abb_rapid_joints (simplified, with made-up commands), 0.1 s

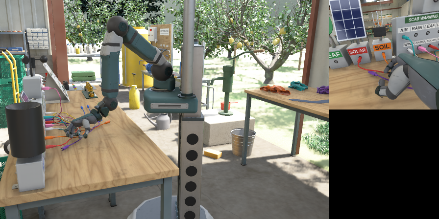R joints -38 44 133 -55 61, 439 346 27, 8 74 -67, 99 -11 0, 12, tips 18 27 106, 18 66 108, 6 43 74. Torso joints 657. Base. Camera 65 1558 482, -1 -97 -25, -100 1 1
MoveAbsJ [-38.3,44.0,133.3,-54.9,61.4], v10, fine, tool0;
g_MoveTo 12.5;
Set_thumb [17.5,27.3,106.5];
Set_index [17.8,66.3,108.1];
Set_middle [6.1,43.2,74.3];
Set_torso [656.6];
Set_base [0.0,0.0,0.0];

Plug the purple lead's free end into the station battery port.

MoveAbsJ [-38.6,47.7,132.0,-57.5,61.3], v150, fine, tool0;
g_MoveTo 12.4;
Set_thumb [17.5,27.1,106.5];
Set_index [17.8,66.4,108.2];
Set_middle [6.1,43.2,74.4];
